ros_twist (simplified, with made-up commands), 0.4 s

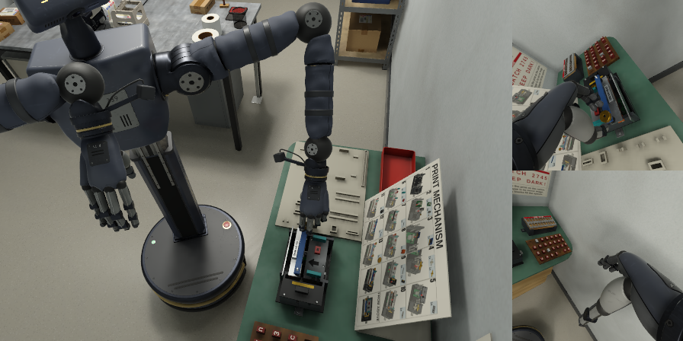R 433 74 477, 0 0 -100, 100 0 0, 96, tips 15 -12 123, 21 106 124, 4 106 125, -13 107 122, -28 104 102. L 388 454 135, 4 -2 -100, -93 36 -5, 33, tips 15 -23 124, 24 -71 126, 6 -71 126, -10 -40 66, -21 -39 60. Base. Camera 860 270 1020, -61 7 -79, 22 97 -8

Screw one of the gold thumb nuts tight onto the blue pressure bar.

right_twist: {linear: {x: 0.000, y: 0.000, z: 0.000}, angular: {x: 0.00, y: 0.00, z: 0.00}}
right_gripper: {position: 0.096}
right_thumb: {thumb_x: 0.000, thumb_y: 0.000, thumb_z: 0.000}
right_index: {index_x: 0.000, index_y: 0.000, index_z: 0.000}
right_middle: {middle_x: 0.000, middle_y: 0.000, middle_z: 0.000}
right_ring: {ring_x: 0.000, ring_y: 0.000, ring_z: 0.000}
right_little: {little_x: 0.000, little_y: 0.000, little_z: 0.000}
left_twist: {linear: {x: 0.001, y: -0.002, z: 0.001}, angular: {x: 0.01, y: 0.00, z: 1.13}}
left_gripper: {position: 0.033}
left_thumb: {thumb_x: 0.000, thumb_y: 0.000, thumb_z: 0.000}
left_index: {index_x: 0.000, index_y: 0.000, index_z: 0.000}
left_middle: {middle_x: 0.000, middle_y: 0.000, middle_z: 0.000}
left_ring: {ring_x: 0.000, ring_y: 0.000, ring_z: 0.000}
left_little: {little_x: 0.000, little_y: 0.000, little_z: 0.000}
cmd_vel: {linear: {x: 0.000, y: 0.000}, angular: {z: 0.000}}
